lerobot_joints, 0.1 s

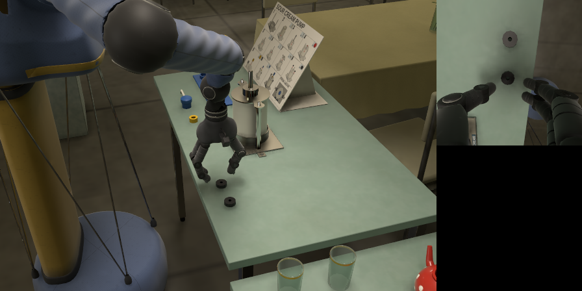R joints 92 69 -125 130 -63 -20 -41, 468 -401 51, 0 0 -100, -99 -13 0, 53, tips 0 -38 177, 15 37 178, -15 37 178. Torso joints 785. Base. Camera 336 -1520 876, 10 83 -55, 99 -14 -3
{"j1.pos": 92.4, "j2.pos": 68.6, "j3.pos": -124.8, "j4.pos": 130.0, "j5.pos": -63.4, "j6.pos": -19.8, "j7.pos": -41.1, "grip.pos": 35, "thumb_x.pos": 0.0, "thumb_y.pos": -38.4, "thumb_z.pos": 176.6, "index_x.pos": 15.2, "index_y.pos": 37.3, "index_z.pos": 178.2, "middle_x.pos": -15.2, "middle_y.pos": 37.2, "middle_z.pos": 177.8, "t1.pos": 785.5, "forward.pos": 0.0, "left.pos": 0.0, "turn_left.pos": 0.0}

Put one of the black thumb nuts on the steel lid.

{"j1.pos": 90.8, "j2.pos": 69.2, "j3.pos": -122.9, "j4.pos": 129.5, "j5.pos": -64.0, "j6.pos": -19.7, "j7.pos": -41.9, "grip.pos": 35, "thumb_x.pos": 0.0, "thumb_y.pos": -38.0, "thumb_z.pos": 176.6, "index_x.pos": 15.2, "index_y.pos": 36.6, "index_z.pos": 178.1, "middle_x.pos": -15.2, "middle_y.pos": 37.7, "middle_z.pos": 178.2, "t1.pos": 784.3, "forward.pos": 0.0, "left.pos": 0.0, "turn_left.pos": 0.0}
